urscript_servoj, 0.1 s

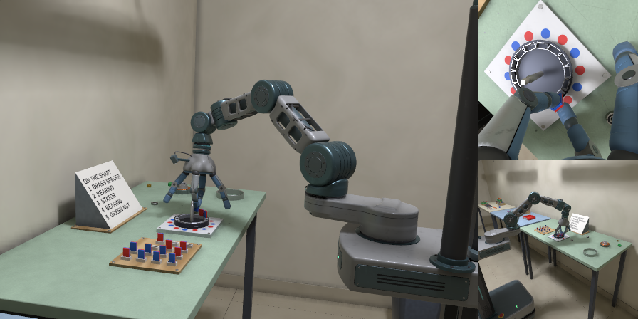R joints 13 20 45 74 -26 67 79, 636 -210 66, -1 21 -98, 3 -98 -21, 2, tips 0 -10 158, 103 0 153, 0 10 158, -102 0 153. Torso joints 569. Base. Camera 186 1176 456, 22 -96 -16, -97 -23 5
servoj([0.2222, 0.3496, 0.7792, 1.2852, -0.4527, 1.1608, 1.3739])
rq_move(253)
set_thumb([0.000, -0.010, 0.158])
set_index([0.103, 0.000, 0.153])
set_middle([0.000, 0.010, 0.158])
set_ring([-0.102, 0.000, 0.153])
set_torso([0.569])
set_base([0.000, 0.000, 0.0000])

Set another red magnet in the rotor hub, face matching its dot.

servoj([0.2195, 0.3493, 0.7912, 1.2933, -0.4334, 1.1422, 1.3556])
rq_move(255)
set_thumb([0.000, -0.005, 0.155])
set_index([0.102, 0.000, 0.153])
set_middle([0.000, 0.001, 0.153])
set_base([0.000, 0.000, -0.0001])
